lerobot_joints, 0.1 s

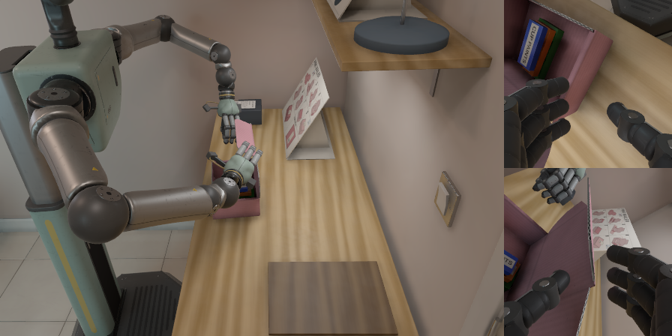R joints 79 67 -113 117 8 21 94, 504 -81 234, 29 94 -20, 52 2 86, 35, tips 0 -27 145, 23 26 146, 0 26 146, -23 26 146. L joints 80 68 -94 112 -57 16 66, 452 221 127, -3 -54 -84, -36 79 -49, 36, tips 0 28 145, 23 -26 147, 0 -26 147, -23 -24 146. Torso joints 772. Base. Camera 471 -1100 903, 4 82 -57, 100 -7 -4
{"right_j1.pos": 78.6, "right_j2.pos": 67.2, "right_j3.pos": -112.5, "right_j4.pos": 116.8, "right_j5.pos": 7.7, "right_j6.pos": 21.0, "right_j7.pos": 94.1, "right_grip.pos": 28, "right_thumb_x.pos": 0.0, "right_thumb_y.pos": -26.8, "right_thumb_z.pos": 145.0, "right_index_x.pos": 23.0, "right_index_y.pos": 26.3, "right_index_z.pos": 146.3, "right_middle_x.pos": 0.0, "right_middle_y.pos": 26.1, "right_middle_z.pos": 146.1, "right_ring_x.pos": -23.0, "right_ring_y.pos": 26.3, "right_ring_z.pos": 146.2, "left_j1.pos": 79.5, "left_j2.pos": 67.7, "left_j3.pos": -94.1, "left_j4.pos": 111.9, "left_j5.pos": -57.4, "left_j6.pos": 15.8, "left_j7.pos": 65.6, "left_grip.pos": 29, "left_thumb_x.pos": 0.0, "left_thumb_y.pos": 27.8, "left_thumb_z.pos": 144.8, "left_index_x.pos": 23.0, "left_index_y.pos": -26.5, "left_index_z.pos": 146.6, "left_middle_x.pos": 0.0, "left_middle_y.pos": -26.2, "left_middle_z.pos": 147.1, "left_ring_x.pos": -23.0, "left_ring_y.pos": -24.0, "left_ring_z.pos": 146.1, "t1.pos": 772.4, "forward.pos": 0.0, "left.pos": 0.0, "turn_left.pos": 0.0}

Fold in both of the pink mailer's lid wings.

{"right_j1.pos": 85.0, "right_j2.pos": 70.4, "right_j3.pos": -112.1, "right_j4.pos": 116.0, "right_j5.pos": -3.9, "right_j6.pos": 23.4, "right_j7.pos": 106.9, "right_grip.pos": 29, "right_thumb_x.pos": 0.0, "right_thumb_y.pos": -27.6, "right_thumb_z.pos": 144.7, "right_index_x.pos": 23.0, "right_index_y.pos": 25.9, "right_index_z.pos": 146.3, "right_middle_x.pos": 0.0, "right_middle_y.pos": 26.3, "right_middle_z.pos": 146.5, "right_ring_x.pos": -23.0, "right_ring_y.pos": 26.9, "right_ring_z.pos": 146.3, "left_j1.pos": 82.0, "left_j2.pos": 68.8, "left_j3.pos": -93.4, "left_j4.pos": 106.6, "left_j5.pos": -58.6, "left_j6.pos": 26.4, "left_j7.pos": 83.6, "left_grip.pos": 29, "left_thumb_x.pos": 0.0, "left_thumb_y.pos": 28.2, "left_thumb_z.pos": 145.0, "left_index_x.pos": 23.0, "left_index_y.pos": -26.6, "left_index_z.pos": 146.6, "left_middle_x.pos": 0.0, "left_middle_y.pos": -25.9, "left_middle_z.pos": 146.5, "left_ring_x.pos": -23.0, "left_ring_y.pos": -25.4, "left_ring_z.pos": 146.2, "t1.pos": 770.9, "forward.pos": 0.0, "left.pos": 0.0, "turn_left.pos": 0.0}
